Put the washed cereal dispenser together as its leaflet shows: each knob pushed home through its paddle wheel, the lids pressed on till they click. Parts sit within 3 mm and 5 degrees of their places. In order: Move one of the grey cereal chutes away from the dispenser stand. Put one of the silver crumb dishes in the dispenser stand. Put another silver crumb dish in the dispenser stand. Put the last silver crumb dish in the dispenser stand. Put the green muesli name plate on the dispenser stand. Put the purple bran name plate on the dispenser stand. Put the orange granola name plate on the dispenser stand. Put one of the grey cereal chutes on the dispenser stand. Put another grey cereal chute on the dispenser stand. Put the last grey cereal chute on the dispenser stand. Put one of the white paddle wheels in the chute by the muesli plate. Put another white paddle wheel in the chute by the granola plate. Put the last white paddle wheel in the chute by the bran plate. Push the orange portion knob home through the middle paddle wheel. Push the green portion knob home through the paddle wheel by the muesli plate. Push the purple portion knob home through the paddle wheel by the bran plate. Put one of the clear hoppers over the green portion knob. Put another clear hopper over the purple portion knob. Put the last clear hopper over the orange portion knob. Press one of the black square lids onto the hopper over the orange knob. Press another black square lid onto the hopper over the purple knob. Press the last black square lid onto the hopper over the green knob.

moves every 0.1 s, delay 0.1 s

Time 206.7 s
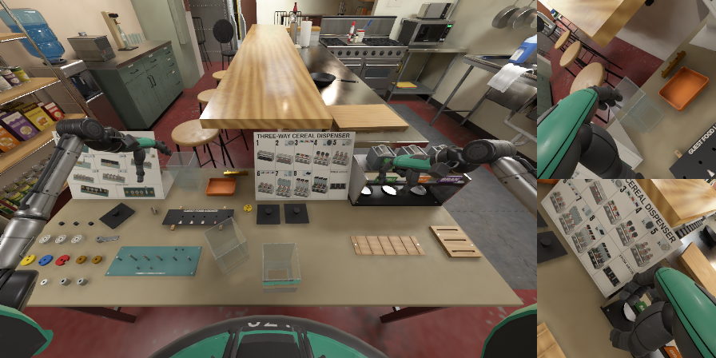C546 R596602342500600499457501591042t515519624i524576626m507576626r490540566l479539559e617567240 L404601366501600499478499403096t515523618i521384619m504383619r487383615l472387596e394575260 E500545

L501508551501487501500t500499501i500503501m500501500
L502508551501487501500t500492502i500509503m500506502l500501501
L502509549502488501500t500503498i501500500m500501501r500501500
L502515538502491501500t500501499i500497499
L501519523501494500500
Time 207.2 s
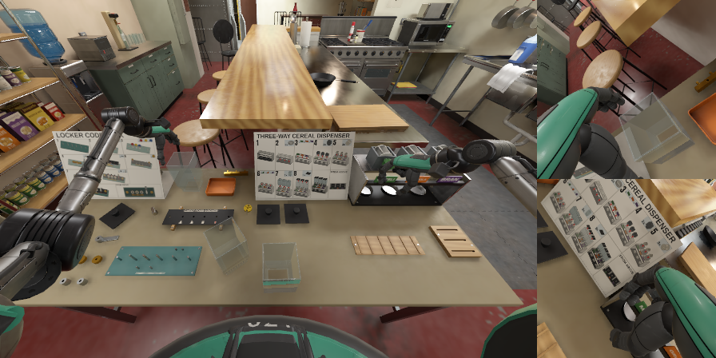C546 R596602342500600499457501590042t515519624i524576626m507576626r490540566l479539559e617567240 L405606391500600499498499400096t515519619i521390621m504388622r487386618l472389598e408568282 E500545

L500515510
hold
L500501501501500501500
L500500500
L502501500
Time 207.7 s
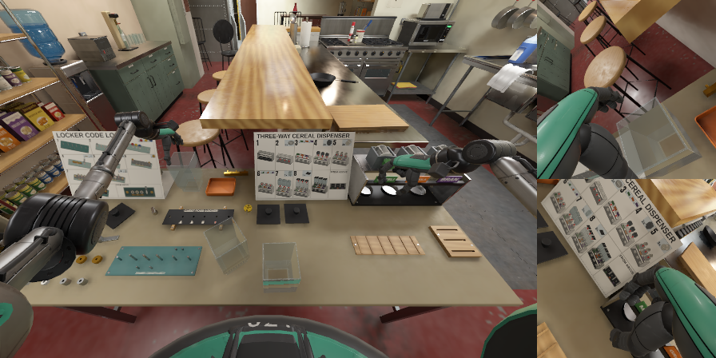C546 R596601342500600499457501590042t515519624i524576626m507576626r490540566l479539559e617567240 L405611395500600499501499400096t515519619i521387620m504387622r487386618l472389598e413565288 E500545

L505508501500501500500
L509515503
L507520502500501500500
L503521501
L500522500
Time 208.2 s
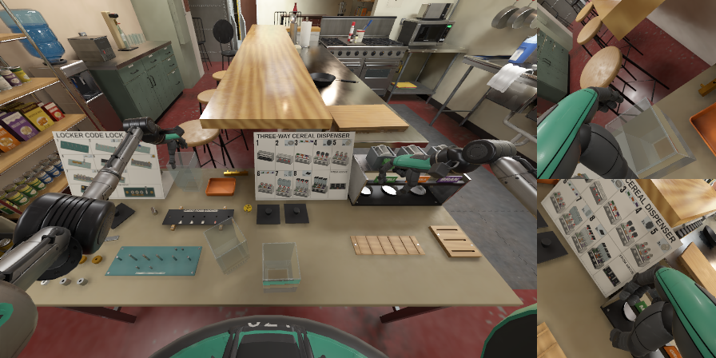C546 R596602342500600499457501590042t515519624i524576626m507576626r490540566l479539559e617567240 L408617396500600499500499400096t515519619i521387620m504387622r487386618l472389598e415565288 E500545

L499520500
L500512500
hold
L500500500
Lt500498502i500502502m500503502r500503502l500507505
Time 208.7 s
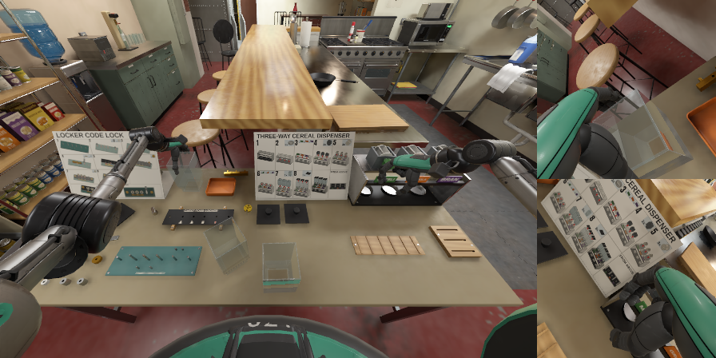C546 R596601342500600499457501590042t515519624i524576626m507576626r490540566l479539559e617567240 L408623396499600499500499400096t515519619i521387620m504387622r487386618l472389598e417566289 E500545

Lt500493505i500508505m500508504r500508504l500511507
Lt500488505i500513505m500512503r500512503l501513507
Lt500487504i500514504m500512502r500512502
L500500500t500498501i500499500m500511500r500511500l500495497
Lt500492502i500499500m500499500r500501500
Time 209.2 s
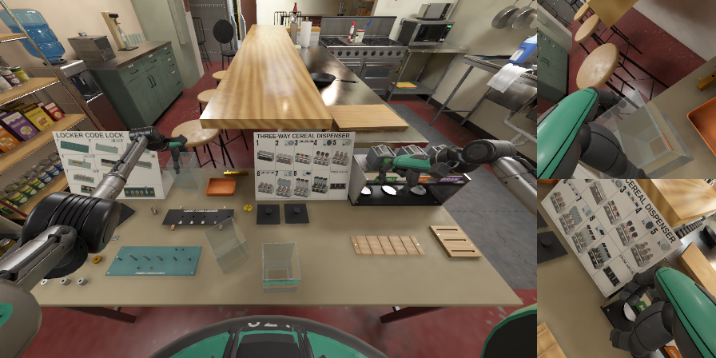C546 R596601342500600499457501590042t515519624i524576626m507576626r490540566l479539559e617567240 L408623396499600499500499400096t515513623i521396624m504400625r487400622l472401605e417566289 E500545

Lt500477505i500509503m500501501r500497500
Lt500462505i500520505m500505501
Lt501463504i499523505m500509501r500505501
Lt501467503i499524505m500511500r500508501
hold
Li499521504
Lt501466503r501506501
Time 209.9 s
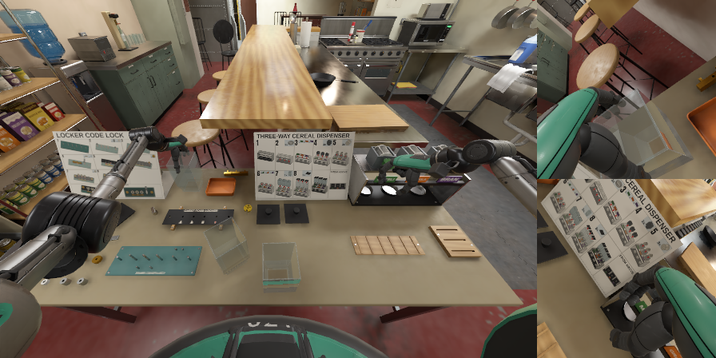C546 R596601342500600499457501590042t515519624i524576626m507576626r490540566l479539559e617567240 L408623396499600499500499400096t515508624i521395624m504400626r487400621l472395601e417566289 E500545

hold
Rt500493501i500509500m500503500r500500501
Rt499476500i499527496m499517499r499501515l500499507
Rt499460493i498541489m499536493r496523541l499505528
Rt501456482i497537485m498543486r494563544l494539544
Rt500470483i498524488m498535484r496580521l491579521
